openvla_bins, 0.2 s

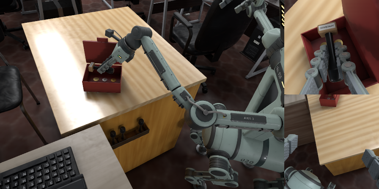R 366 -368 861, -79 58 21, -15 -51 84, 116. L -167 -113 851, -68 41 61, 18 -71 68, 13. Camera 1378, 9 -68 -73

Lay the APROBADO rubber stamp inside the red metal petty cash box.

128 128 128 128 128 128 255 128 139 139 128 128 128 1
